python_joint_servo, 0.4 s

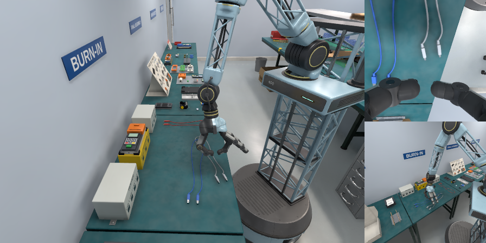R joints 8 42 8 124 -140 -19 -17, 578 75 143, 0 30 -95, -92 38 12, 13, tips 0 -19 158, 30 125 156, 0 17 160, -30 125 156. Torso joints 659. Base. Camera 990 620 756, -35 -76 -55, -90 43 -2
arm.servo_j([0.133, 0.730, 0.137, 2.168, -2.450, -0.334, -0.288])
arm.gripper.move(0.013)
arm.move_thumb(0.000, -0.019, 0.158)
arm.move_index(0.030, 0.125, 0.156)
arm.move_middle(0.000, 0.017, 0.160)
arm.move_ring(-0.030, 0.125, 0.156)
torso.move(0.659)
base.move(0.000, 0.000, 0.000)

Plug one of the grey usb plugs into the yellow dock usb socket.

arm.servo_j([0.225, 0.805, 0.254, 2.156, -2.296, -0.183, -0.510])
arm.move_middle(0.000, 0.018, 0.160)
